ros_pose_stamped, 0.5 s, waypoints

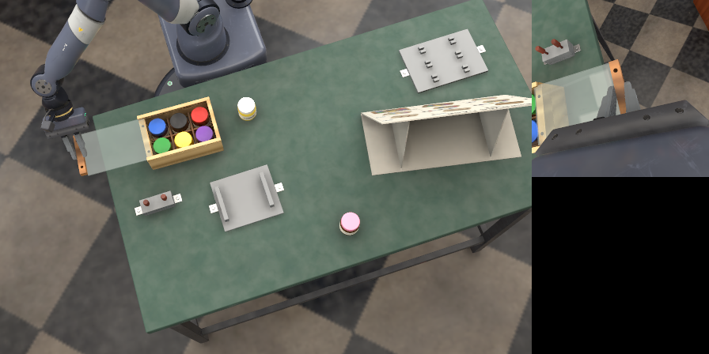R 335 -423 88, 60 -3 -80, -5 -100 0, 17. Base. Camera 1105 -55 1652, -32 6 -94, 31 95 -5
pose: {position: {x: 0.3354, y: -0.4235, z: 0.0877}, orientation: {x: 0.948, y: -0.021, z: 0.319, w: 0.008}}
gripper: {position: 0.0171}
base: {forward: 0.0000, left: 0.0000, turn_left: 0.000}

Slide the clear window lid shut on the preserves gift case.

pose: {position: {x: 0.3389, y: -0.2984, z: 0.0878}, orientation: {x: 0.948, y: -0.022, z: 0.319, w: 0.006}}
gripper: {position: 0.0083}
base: {forward: 0.0000, left: -0.0003, turn_left: 0.000}
